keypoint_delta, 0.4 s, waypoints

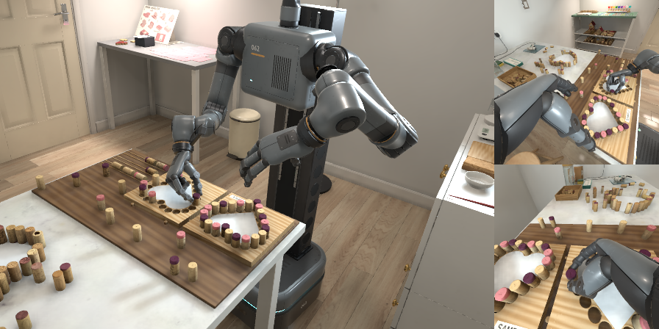R -124 622 950, 55 77 -31, -65 17 -74, 11, tips 16 27 123, 25 65 124, 6 45 63, -14 43 57. L 77 394 738, -2 86 50, 97 -10 22, 96, tips 17 13 122, 29 -106 123, 6 -107 125, -18 -107 121. Base. Camera 675, 3 47 88, 100 -6 0

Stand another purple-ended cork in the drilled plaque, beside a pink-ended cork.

R500500500504499504496501496t500496500i500504500m500499510r500498508 L500500500 B500500500
